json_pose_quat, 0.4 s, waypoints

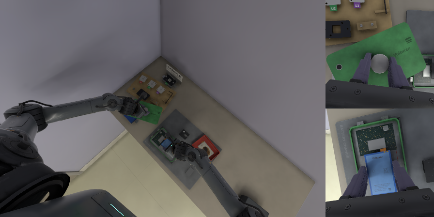R 329 76 48, 7 39 -92, 99 -16 0, 54. L 409 305 123, 39 -12 -91, -30 -95 -1, 37. Base. Camera 206 32 983, 30 21 -93, 57 -82 0
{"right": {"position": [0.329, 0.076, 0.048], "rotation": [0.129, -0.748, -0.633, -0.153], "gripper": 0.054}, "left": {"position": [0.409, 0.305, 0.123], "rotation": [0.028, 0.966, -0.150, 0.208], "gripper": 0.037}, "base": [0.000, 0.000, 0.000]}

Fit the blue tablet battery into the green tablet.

{"right": {"position": [0.329, 0.076, 0.037], "rotation": [0.129, -0.748, -0.633, -0.154], "gripper": 0.044}, "left": {"position": [0.409, 0.304, 0.123], "rotation": [0.029, 0.966, -0.150, 0.208], "gripper": 0.027}}
